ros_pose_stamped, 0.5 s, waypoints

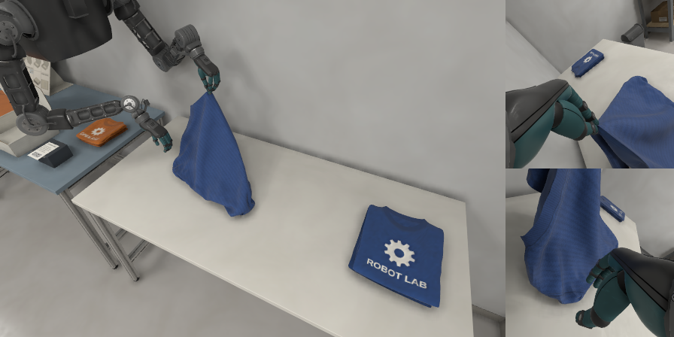R 374 -21 940, 0 1 -100, 100 0 0, 50, tips 15 14 124, 21 79 125, 4 79 125, -12 80 122. L 540 160 1169, 2 -2 -100, -99 16 -2, 0, tips 16 -44 124, 22 -53 127, 4 -47 124, -13 -47 122. Base. Camera 1195 -740 1745, -33 65 -69, 90 44 0
right_pose: {position: {x: 0.3744, y: -0.0206, z: 0.9403}, orientation: {x: -0.707, y: -0.707, z: -0.001, w: 0.003}}
right_gripper: {position: 0.0497}
right_thumb: {thumb_x: 0.0146, thumb_y: 0.0145, thumb_z: 0.1243}
right_index: {index_x: 0.0210, index_y: 0.0795, index_z: 0.1254}
right_middle: {middle_x: 0.0041, middle_y: 0.0788, middle_z: 0.1248}
right_ring: {ring_x: -0.0124, ring_y: 0.0803, ring_z: 0.1217}
left_pose: {position: {x: 0.5402, y: 0.1602, z: 1.1691}, orientation: {x: -0.649, y: 0.761, z: -0.012, w: 0.002}}
left_gripper: {position: 0.0000}
left_thumb: {thumb_x: 0.0163, thumb_y: -0.0437, thumb_z: 0.1243}
left_index: {index_x: 0.0221, index_y: -0.0532, index_z: 0.1265}
left_middle: {middle_x: 0.0037, middle_y: -0.0466, middle_z: 0.1238}
left_ring: {ring_x: -0.0125, ring_y: -0.0473, ring_z: 0.1219}
base: {forward: 0.0000, left: 0.0000, turn_left: 0.000}

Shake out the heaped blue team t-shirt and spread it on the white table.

right_pose: {position: {x: 0.3691, y: -0.0099, z: 0.9343}, orientation: {x: -0.707, y: -0.707, z: 0.000, w: 0.000}}
right_gripper: {position: 0.0496}
right_thumb: {thumb_x: 0.0145, thumb_y: 0.0143, thumb_z: 0.1237}
right_index: {index_x: 0.0210, index_y: 0.0794, index_z: 0.1262}
right_middle: {middle_x: 0.0041, middle_y: 0.0790, middle_z: 0.1249}
right_ring: {ring_x: -0.0125, ring_y: 0.0803, ring_z: 0.1217}
left_pose: {position: {x: 0.5406, y: 0.1593, z: 1.1689}, orientation: {x: -0.650, y: 0.760, z: -0.013, w: 0.001}}
left_thumb: {thumb_x: 0.0201, thumb_y: -0.0803, thumb_z: 0.1029}
left_index: {index_x: 0.0182, index_y: -0.0263, index_z: 0.1135}
left_middle: {middle_x: 0.0050, middle_y: -0.0392, middle_z: 0.1193}
left_ring: {ring_x: -0.0125, ring_y: -0.0474, ring_z: 0.1219}
base: {forward: -0.0001, left: 0.0001, turn_left: 0.000}
